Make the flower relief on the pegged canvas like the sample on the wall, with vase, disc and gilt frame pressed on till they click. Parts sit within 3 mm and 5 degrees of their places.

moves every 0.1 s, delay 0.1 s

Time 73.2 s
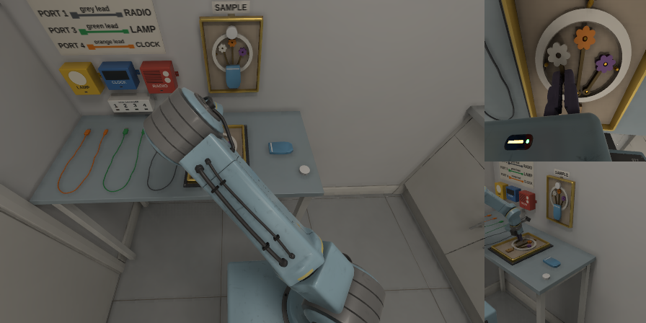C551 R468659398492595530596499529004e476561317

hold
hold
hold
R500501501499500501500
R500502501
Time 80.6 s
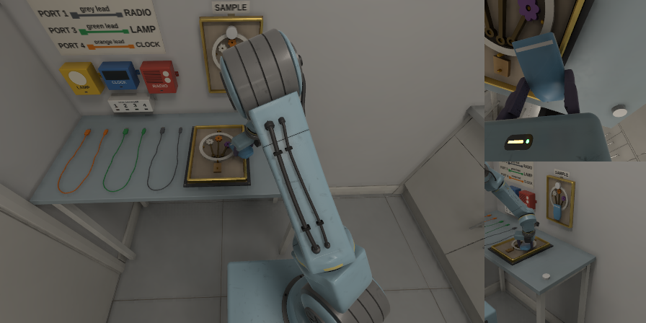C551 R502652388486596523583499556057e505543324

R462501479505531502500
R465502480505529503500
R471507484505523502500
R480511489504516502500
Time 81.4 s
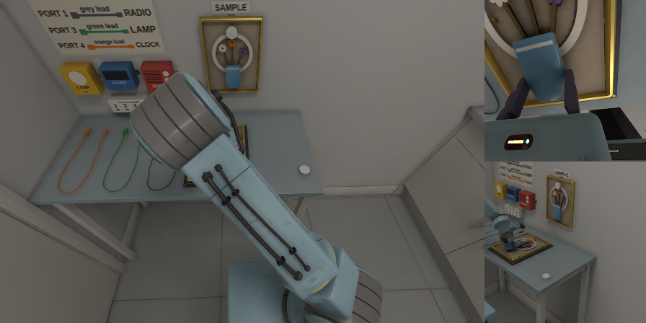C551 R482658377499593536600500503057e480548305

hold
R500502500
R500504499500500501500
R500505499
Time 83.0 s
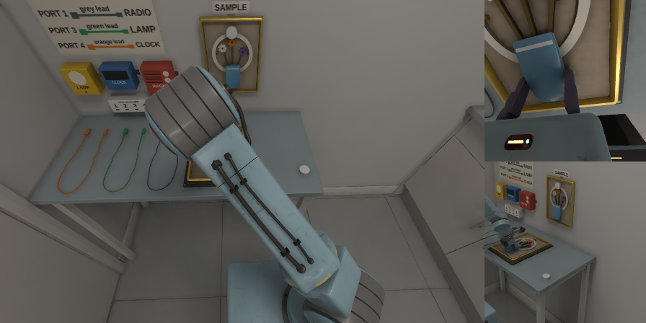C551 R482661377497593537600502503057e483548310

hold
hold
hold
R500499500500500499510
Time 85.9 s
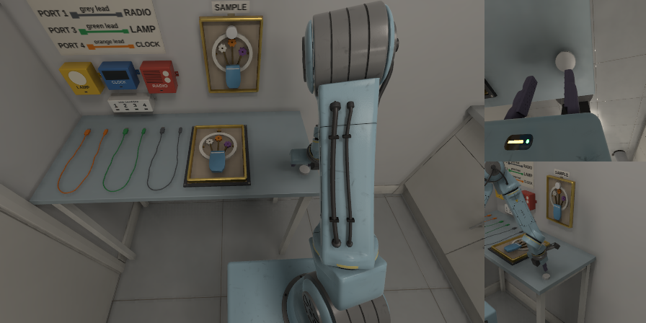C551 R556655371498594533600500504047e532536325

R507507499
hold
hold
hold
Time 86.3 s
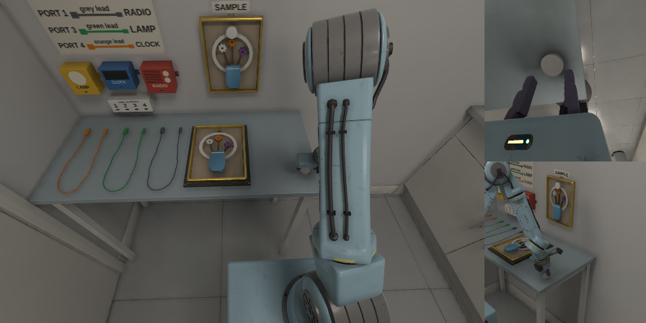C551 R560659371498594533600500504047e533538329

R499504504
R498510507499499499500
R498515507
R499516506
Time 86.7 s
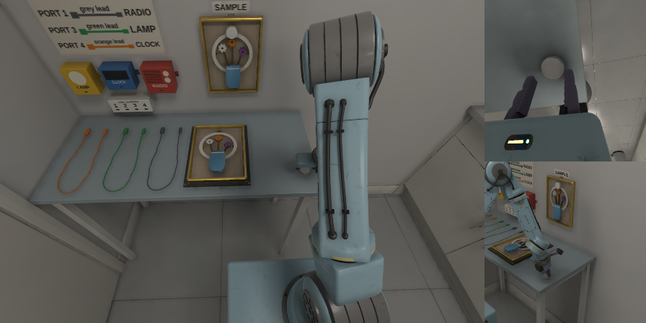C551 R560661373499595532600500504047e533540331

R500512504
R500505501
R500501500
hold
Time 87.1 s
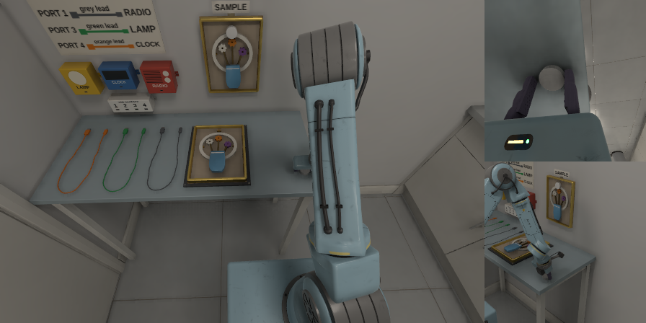C551 R560666374499595532600500504047e531544335

hold
R500500500500500500460
R500500500500500500460
R500500500500500500460
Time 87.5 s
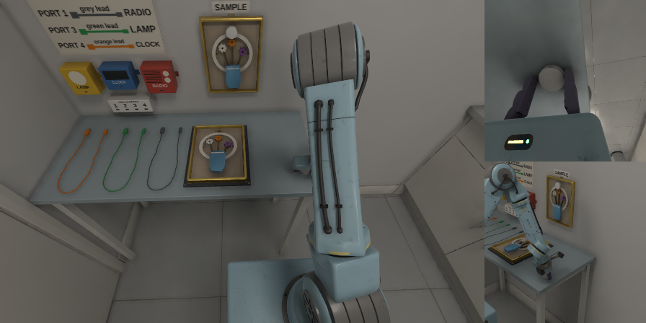C551 R560666374499595532600500504044e531545336

R500500500500500500490
R500500500500500500490
R500500500500500500490
hold
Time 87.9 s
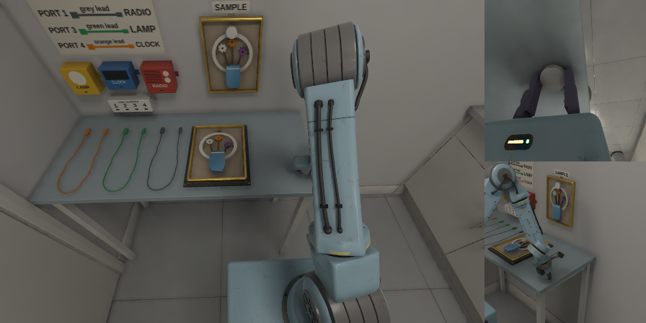C551 R560666374499595532600500504037e531545336

hold
R500492500
R499484500
R496475502
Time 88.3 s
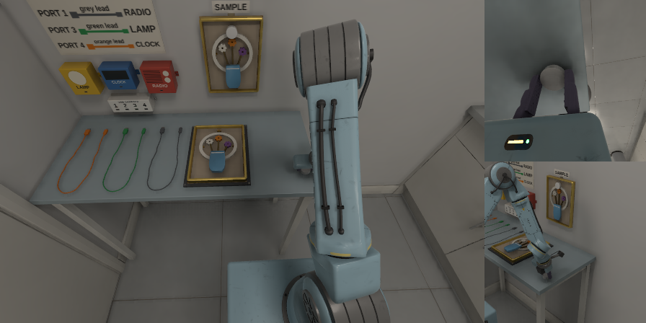C551 R560664374499595532600500504037e532543334

R490471506500499500500
R477476513500498500500
R464485521500497500500
R458493525500496500500
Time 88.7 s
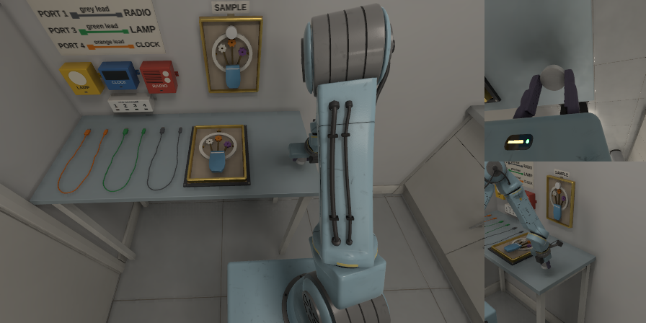C551 R552653378498595532600500507037e531536326

R457497525500496500500
R457499525500496500500
R457499525500496500500
R457500525500496500500
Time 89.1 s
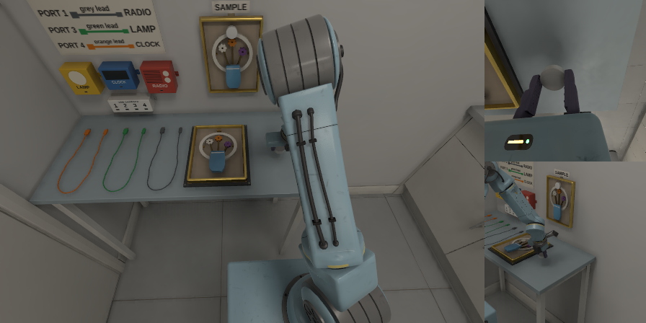C551 R533652389496595531599500513037e517539325

R457500525501496500500
R457499525501496500500
R457499525500496500500
R457499525500496500500
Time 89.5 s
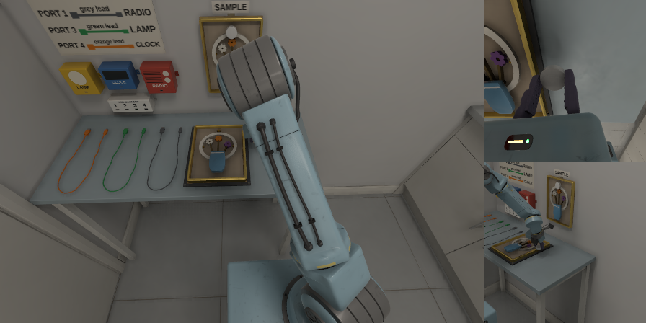C551 R514651400495595531598499519037e504546327

R457499525501496501500
R457499525501496501500
R457500525500495500500
R456501525500495500500
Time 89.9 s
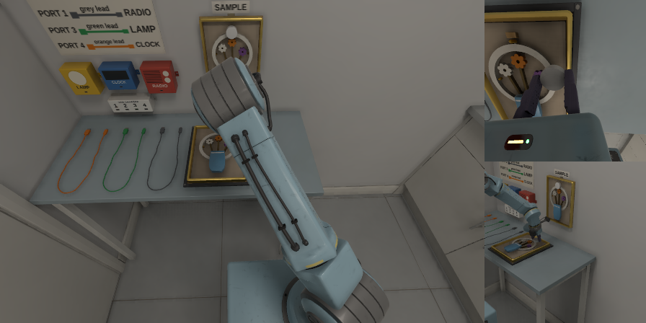C551 R495651411492595531597500525037e493555328

R458503524501496500500
R467507519501497500500
R478511513
R490512507500499501500
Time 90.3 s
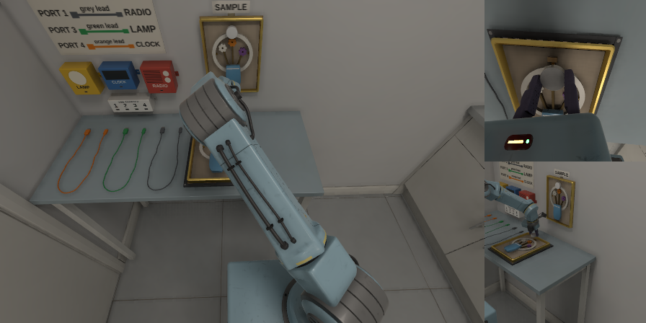C551 R479653420491595531595499530037e486566332

R497510502
R500505500
hold
hold
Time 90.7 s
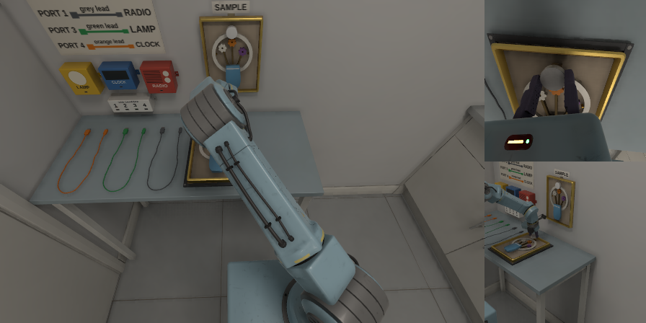C551 R477657421490595531595500530037e485570334

hold
R501502500500500499500
R501504501
R501507501
R501508500
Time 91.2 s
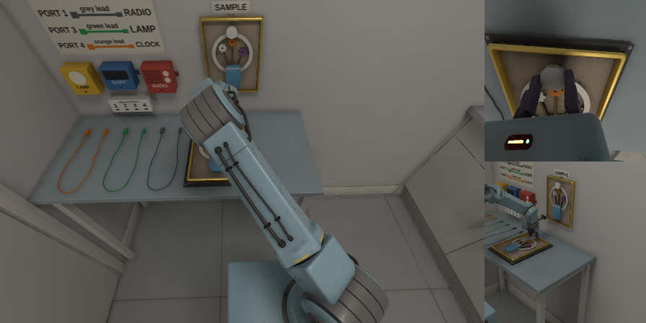C551 R478658421491595531595499530037e485571334

R500508500
R500509500
R500509500
R500512500
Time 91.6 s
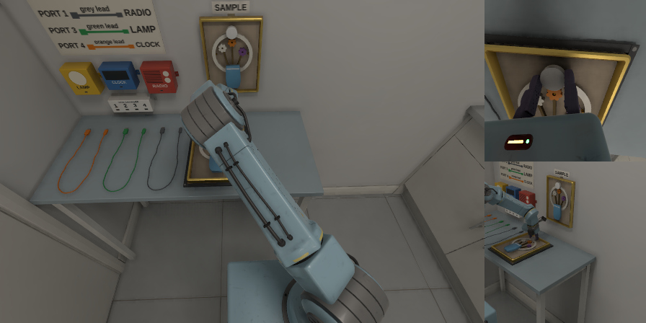C551 R477661422490594531595500530037e484572335

R500513500
hold
R500510500
R501507500
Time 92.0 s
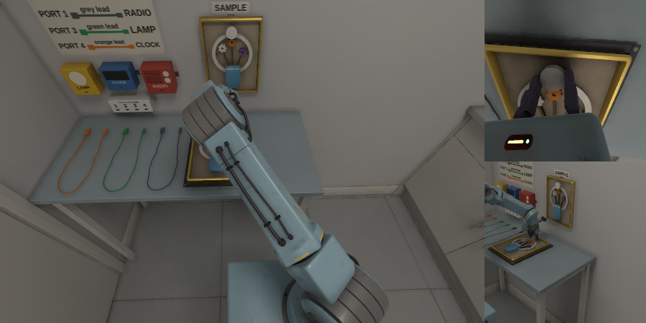C551 R477661422490594532595500530037e485572336

R500504500
R500501500
R500500500
hold
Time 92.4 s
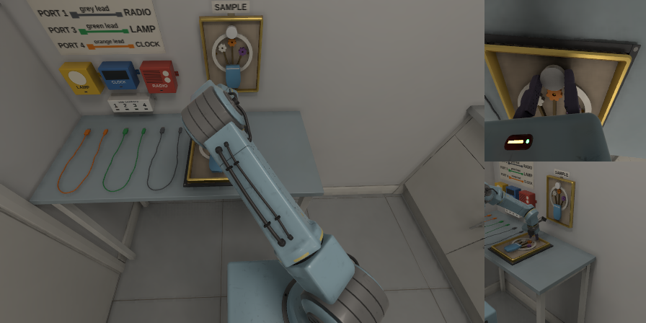C551 R478661421490595531595500530037e485572335

hold
R501500500500500499510
hold
hold
hold
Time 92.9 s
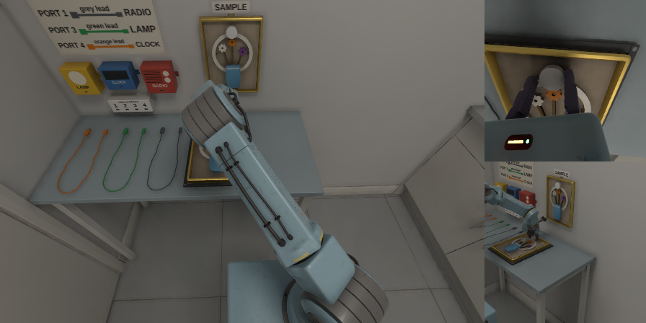C551 R478661421491595531595500530047e485572335

hold
R500499500
R501494500
R501487500
R501479498500500500525
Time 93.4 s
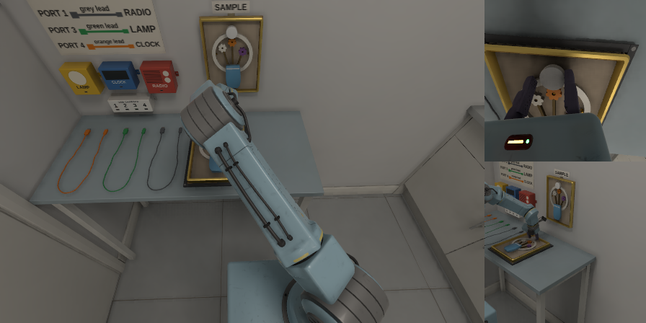C551 R478660421491595531595499530047e485572335

R502471494
R505469486
R510471477
R511476472
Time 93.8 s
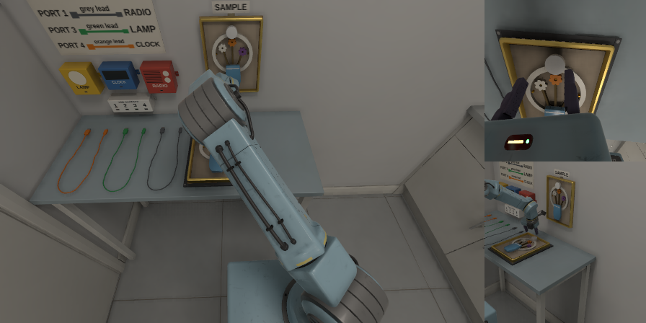C551 R479648418491595531595499531070e486564330

R511480474
R509486480
R506490485
R503495491
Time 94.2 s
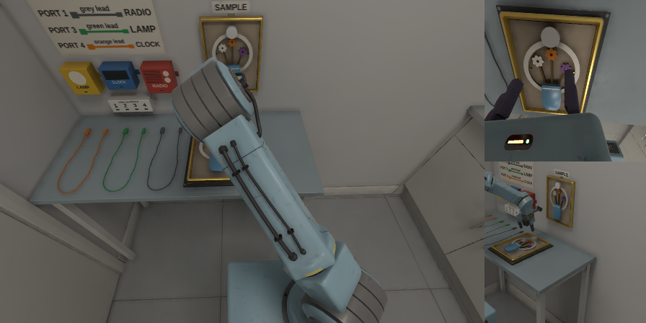C551 R484639408491595531595499531072e488552320

hold
hold
hold
hold
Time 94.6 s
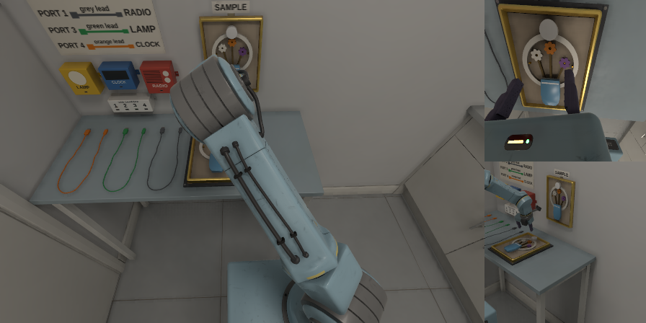C551 R485638405491595531595499531072e488550318

hold
hold
hold
hold
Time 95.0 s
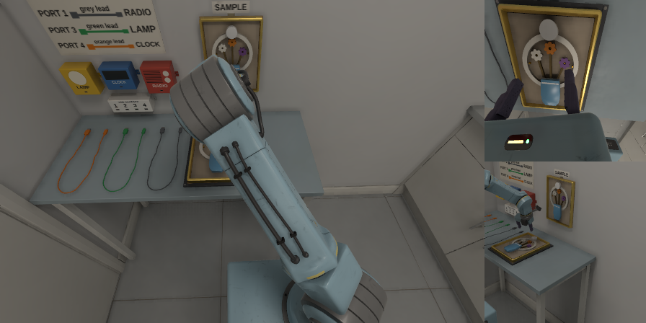C551 R485638405491595531595499531072e488550318

hold
hold
hold
hold
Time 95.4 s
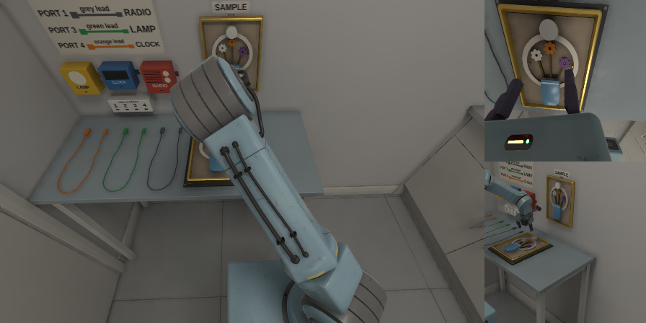C551 R485638405491595531595499531072e488550318

done
